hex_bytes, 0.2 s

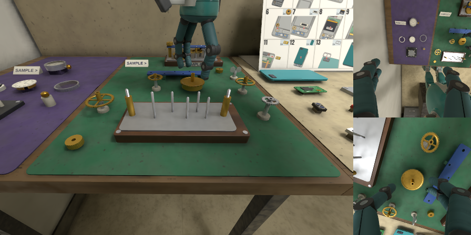R 40 109 343, -1 100 0, -46 0 89, 68, tips 0 -43 146, 12 42 147, -12 42 147. L -371 -251 288, 0 100 0, 100 0 0, 126, tips 0 75 145, 12 -74 147, -12 -74 147. Base. Head 0 37. Camera 167, 0 60 80, 100 0 0

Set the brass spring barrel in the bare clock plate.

7F68088EE80080080080B800800800800800800800800800800800800800800800000800800800800800800800800800800800800800800
